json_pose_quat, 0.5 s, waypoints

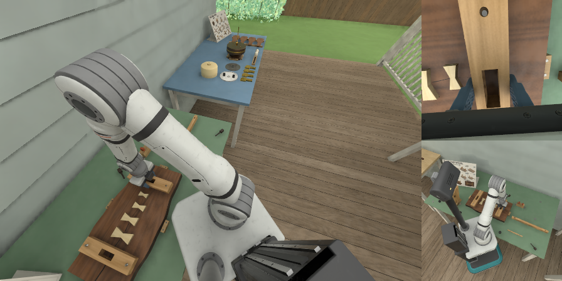R 357 276 74, 1 1 -100, 70 -71 0, 50. Base. Camera -11 117 777, 52 -27 -81, -46 -89 0
{"arm": {"position": [0.357, 0.276, 0.074], "rotation": [0.002, -0.926, -0.378, -0.006], "gripper": 0.050}, "base": [0.000, 0.000, 0.000]}

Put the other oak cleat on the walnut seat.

{"arm": {"position": [0.357, 0.276, 0.056], "gripper": 0.040}}
